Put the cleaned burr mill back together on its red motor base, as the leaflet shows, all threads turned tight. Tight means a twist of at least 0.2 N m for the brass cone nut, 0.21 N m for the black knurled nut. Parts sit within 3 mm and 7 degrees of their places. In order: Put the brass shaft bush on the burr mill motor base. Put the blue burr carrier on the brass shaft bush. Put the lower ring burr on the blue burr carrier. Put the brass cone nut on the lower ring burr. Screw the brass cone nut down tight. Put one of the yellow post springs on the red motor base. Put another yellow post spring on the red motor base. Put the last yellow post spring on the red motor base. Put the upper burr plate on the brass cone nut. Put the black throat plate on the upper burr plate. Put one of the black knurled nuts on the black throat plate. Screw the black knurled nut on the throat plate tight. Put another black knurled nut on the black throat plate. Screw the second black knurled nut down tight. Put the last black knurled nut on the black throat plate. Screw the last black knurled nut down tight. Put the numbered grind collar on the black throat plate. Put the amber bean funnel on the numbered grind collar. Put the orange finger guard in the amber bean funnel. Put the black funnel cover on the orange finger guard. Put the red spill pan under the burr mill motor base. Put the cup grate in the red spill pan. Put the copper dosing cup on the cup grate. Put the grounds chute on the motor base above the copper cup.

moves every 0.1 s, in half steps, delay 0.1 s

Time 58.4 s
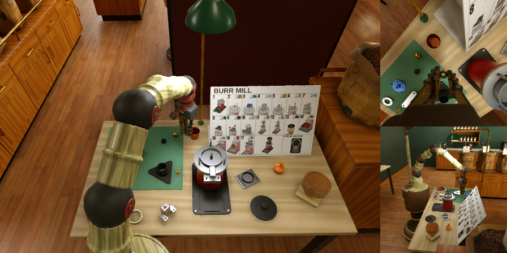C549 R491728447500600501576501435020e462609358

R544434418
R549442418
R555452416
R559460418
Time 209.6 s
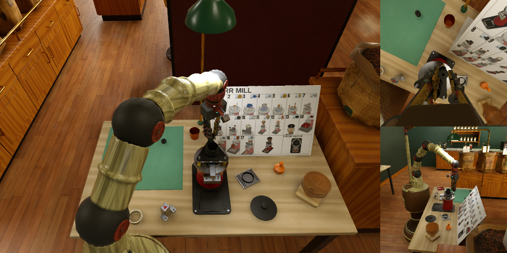C549 R517705423501600501585499552025e468598338

R499496496
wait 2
R497498497
R497500497
R497504497
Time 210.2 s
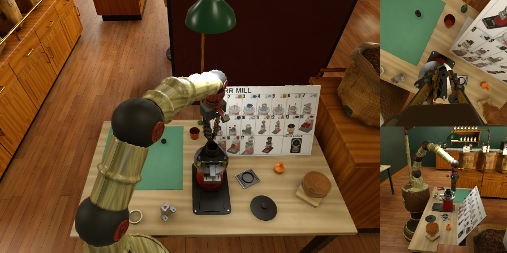C549 R517705423501600501585499552025e468598338

R497506497
R499506496
R500506497
R500506497
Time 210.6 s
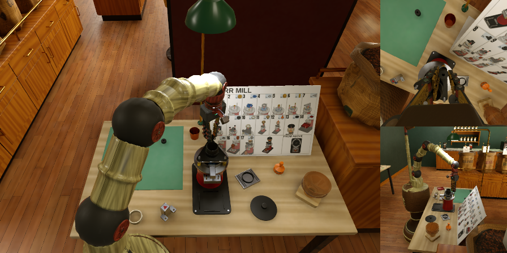C549 R517707423501600501585499552025e468598339

R497506497
R497504497
R499504496
R500506497
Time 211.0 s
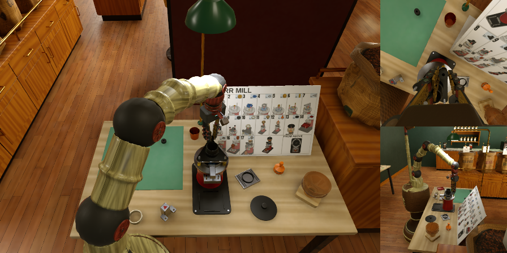C549 R517709423501600501585499552025e468599339

R499508498500500503500
R499508498
R499498498500500500500
hold
